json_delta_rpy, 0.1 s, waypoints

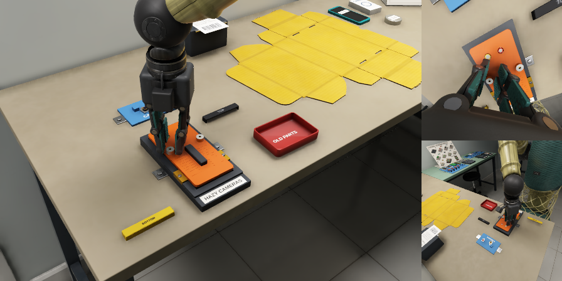R 753 105 50, 0 0 -100, -59 -81 0, 21. Base. Camera 205 328 536, 67 -37 -64, -48 -88 1

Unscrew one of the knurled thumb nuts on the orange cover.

{"arm": {"position": {"x": 0.4, "y": 0.1, "z": -0.8}, "rotation": {"roll": 0.0, "pitch": 0.4, "yaw": -0.1}}, "base": {"forward": -0.2, "left": 0.0, "turn_left": 0.0}}
